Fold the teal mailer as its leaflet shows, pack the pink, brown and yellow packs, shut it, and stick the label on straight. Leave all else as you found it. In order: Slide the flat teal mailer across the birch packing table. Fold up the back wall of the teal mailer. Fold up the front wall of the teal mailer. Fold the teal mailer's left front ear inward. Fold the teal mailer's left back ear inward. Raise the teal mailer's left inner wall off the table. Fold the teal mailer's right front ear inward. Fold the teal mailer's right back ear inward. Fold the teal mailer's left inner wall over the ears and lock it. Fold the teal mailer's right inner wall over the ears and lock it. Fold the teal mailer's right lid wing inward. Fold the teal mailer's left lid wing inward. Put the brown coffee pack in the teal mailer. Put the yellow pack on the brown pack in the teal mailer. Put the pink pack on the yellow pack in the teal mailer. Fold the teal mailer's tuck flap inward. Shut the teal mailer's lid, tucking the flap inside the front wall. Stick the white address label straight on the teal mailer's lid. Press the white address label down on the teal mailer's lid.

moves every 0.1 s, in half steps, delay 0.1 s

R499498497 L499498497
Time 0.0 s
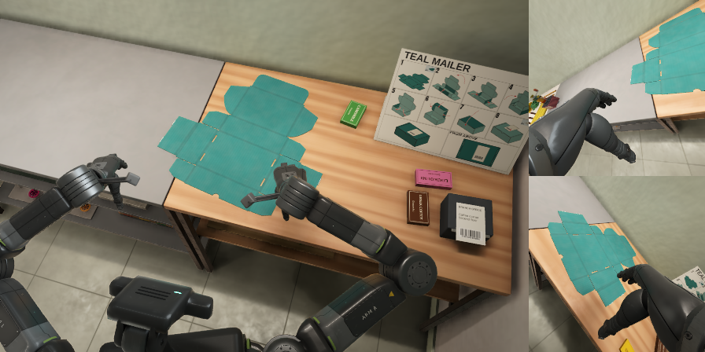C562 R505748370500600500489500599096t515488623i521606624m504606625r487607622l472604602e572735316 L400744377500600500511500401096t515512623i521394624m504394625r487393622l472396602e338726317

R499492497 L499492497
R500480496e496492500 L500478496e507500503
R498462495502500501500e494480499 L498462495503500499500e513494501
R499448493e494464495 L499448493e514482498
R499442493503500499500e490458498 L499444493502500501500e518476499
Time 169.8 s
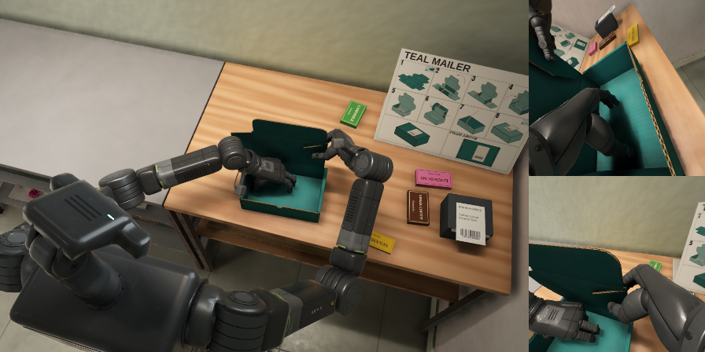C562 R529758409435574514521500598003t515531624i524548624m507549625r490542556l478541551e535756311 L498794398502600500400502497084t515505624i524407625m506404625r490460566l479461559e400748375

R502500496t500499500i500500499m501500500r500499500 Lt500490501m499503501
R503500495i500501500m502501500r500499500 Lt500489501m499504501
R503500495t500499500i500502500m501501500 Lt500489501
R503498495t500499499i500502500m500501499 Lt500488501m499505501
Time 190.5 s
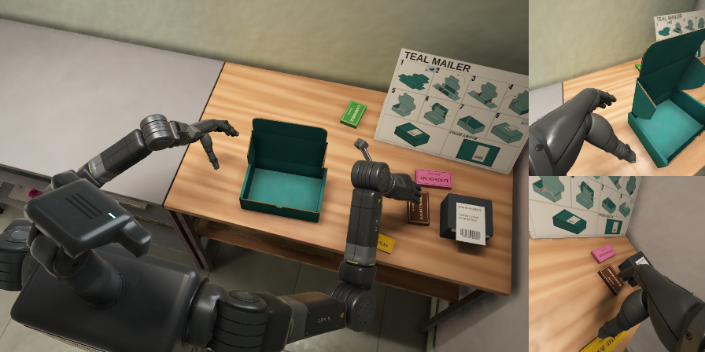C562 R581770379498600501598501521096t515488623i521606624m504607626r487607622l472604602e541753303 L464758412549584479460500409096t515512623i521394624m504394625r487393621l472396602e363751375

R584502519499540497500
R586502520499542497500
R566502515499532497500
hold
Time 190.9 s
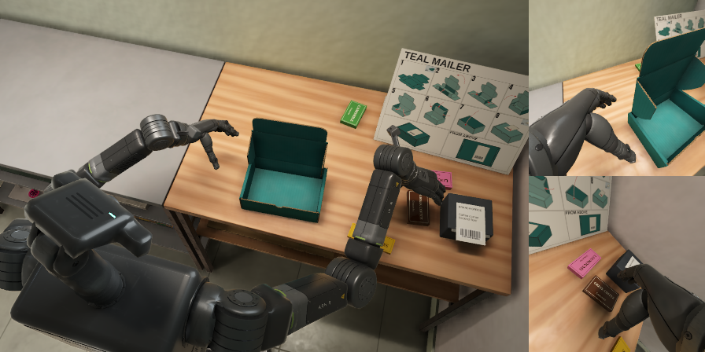C562 R598771383499600500600501494096t515488623i521606624m504607626r487607622l472604602e542746315 L464758412549584479460500409096t515512623i521394624m504394625r487393621l472396602e363751375

R506496501502504496500
hold
hold
R498498499500500500500
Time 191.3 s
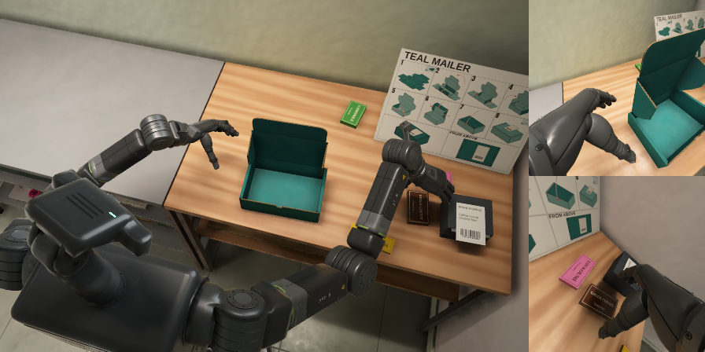C562 R602771384500600500599500486096t515488623i521606624m504607626r487607622l472604602e542743319 L464758412549584478460500409096t515512623i521394624m504394625r487393621l472396602e363751375

hold
hold
hold
hold
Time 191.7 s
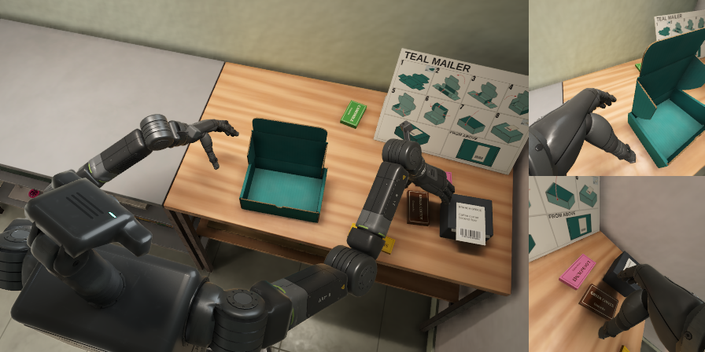C562 R602771384500600500599500486096t515488623i521606624m504607626r487607622l472604602e541743319 L464758412549584478460500409096t515512623i521394624m504394625r487393621l472396602e363751375

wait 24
R498528499
R496560500
R496578500
R496568500
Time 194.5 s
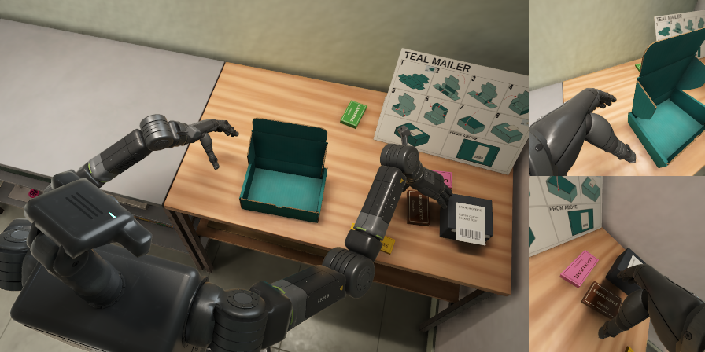C562 R602779384500600500599500486096t515488623i521606624m504607626r487607622l472604602e540745319 L464758412549584478460500409096t515512623i521394624m504394625r487393621l472396602e363751375

R497554501
R498546499
R498540499
R496538498
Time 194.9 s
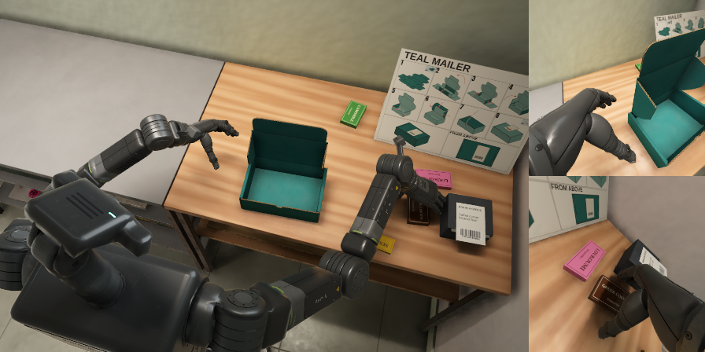C562 R602790385500600500599500486096t515488623i521606624m504607626r487607622l472604602e538748318 L464758412549584478460500409096t515512623i521394624m504394625r487393621l472396602e363751375

R496522498
R496508498
hold
R498496499
hold
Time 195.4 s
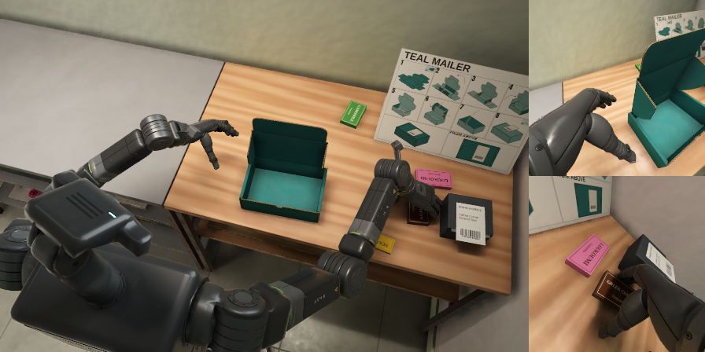C562 R602794385500600500599500486096t515488623i521606624m504607626r487607622l472604602e537749318 L464758412549584478460500409096t515512623i521394624m504394625r487393621l472396602e363751375

hold
hold
R498494499
hold
R498494499
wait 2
Rt500502501i500498501m500499500r500499500
Rt500510501i500491501m500495499r500495500l500497502
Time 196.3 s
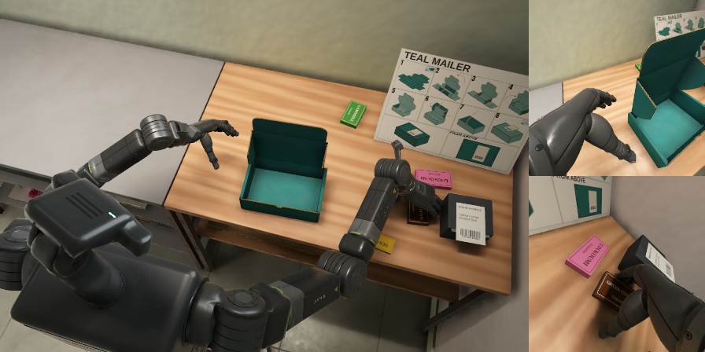C562 R602794385500600500599500486096t515488623i521606624m504607626r487607622l472604602e537749319 L464758412549584478460500409096t515512623i521394624m504394625r487393621l472396602e363751375

Ri500492501m500495500
Ri500494500m500495500r500496500
Rt500505500i500495500m500494500r500496500l500497502
Rt500507500i500495500r500495500l500496502
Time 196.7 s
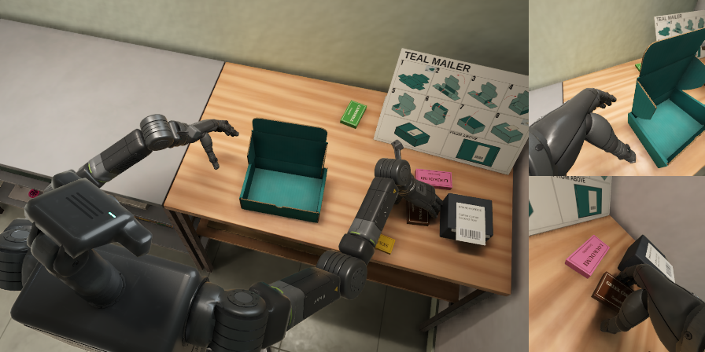C562 R602794385500600500599500486087t515498624i521597625m504601625r488602622l472602604e537749319 L464758412549584478460500409096t515512623i521394624m504394625r487393621l472396602e363751375

Rt500507500i500495500m500495500
Rt500507500i500495500m500495500r500495500l500498501
Rt500507500i500495500m500495500r500495500l500498501
Rt500507500i500495500m500495500r500495500
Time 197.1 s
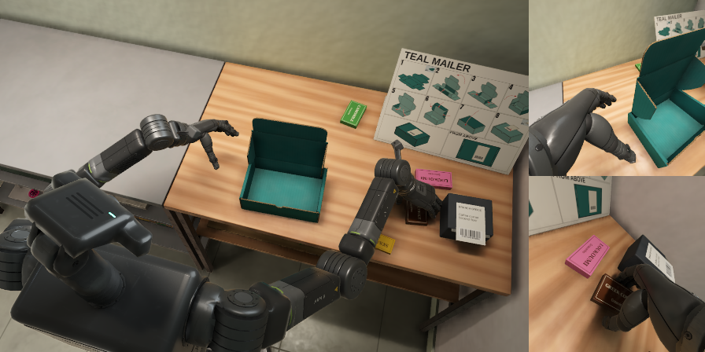C562 R602794385500600500599500486073t515505624i521591625m504595625r488596622l472598606e537749319 L464758412549584478460500409096t515512623i521394624m504394625r487393621l472396602e363751375

Ri500495500m500495500r500495500l500497501
Rt500505500i500495500m500495500r500495500l500497501
Ri500495500m500495500r500495500
Rt500499500i501500500m500495500r500495500l500496502
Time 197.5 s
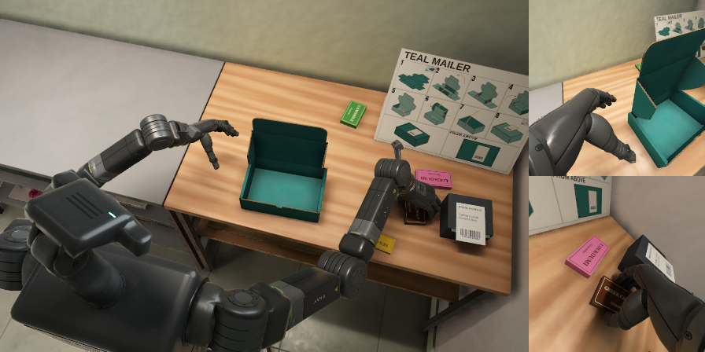C562 R602794385500600500599500486061t515512624i521586625m504589625r488590622l472594607e537749319 L464758412549584478460500409096t515512623i521394624m504394625r487393621l472396602e363751375

Rm500495500r500495500l500491502
Rt500502500i500499500m499500500r500493500l501489502
Rt501508500i500496500r500495500
Rt501512500i499494500m500499500r500499500
